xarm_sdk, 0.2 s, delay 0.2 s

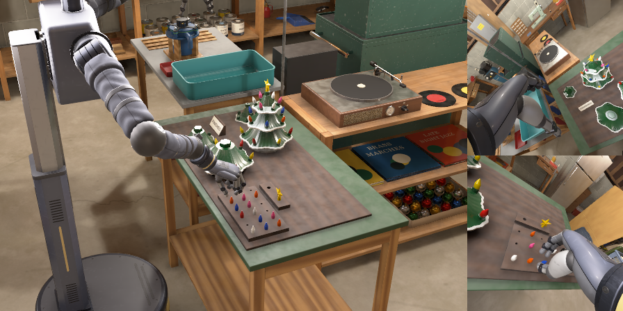R 438 -346 885, 10 1 -99, 95 -28 9, 19, tips 15 30 125, 23 64 126, 6 64 125, -10 40 66, -22 39 60. L 520 241 1308, 0 0 -100, -100 0 0, 96, tips 15 12 123, 21 -106 124, 4 -106 125, -13 -107 122, -28 -104 102. Base. Camera -143 -1928 2037, 30 80 -52, 94 -35 -1
right.set_servo_cartesian([438.0, -346.3, 884.6, 174.6, -2.0, 73.7])
right.set_gripper_position(167)
right.move_thumb(15.0, 29.8, 124.7)
right.move_index(23.4, 63.8, 125.6)
right.move_middle(6.1, 63.5, 125.2)
right.move_ring(-9.9, 40.2, 66.1)
right.move_little(-21.6, 38.7, 59.7)
left.set_servo_cartesian([520.2, 241.1, 1308.3, 180.0, 0.0, -90.0])
left.set_gripper_position(850)
left.move_thumb(15.1, 12.0, 123.1)
left.move_index(21.1, -105.7, 124.2)
left.move_middle(4.0, -106.2, 125.3)
left.move_ring(-12.5, -106.9, 121.5)
left.move_little(-28.1, -104.4, 102.2)
base.move(0.0, 0.0, 0.0)

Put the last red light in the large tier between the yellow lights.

right.set_servo_cartesian([447.5, -416.8, 862.4, 179.7, -0.1, 63.0])
right.move_thumb(14.9, 29.8, 124.7)
right.move_index(23.3, 63.7, 125.6)
right.move_middle(6.1, 64.1, 125.0)
right.move_ring(-9.9, 40.4, 65.9)
right.move_little(-21.4, 39.2, 59.5)
left.set_servo_cartesian([520.4, 241.1, 1308.2, 180.0, 0.0, -90.0])
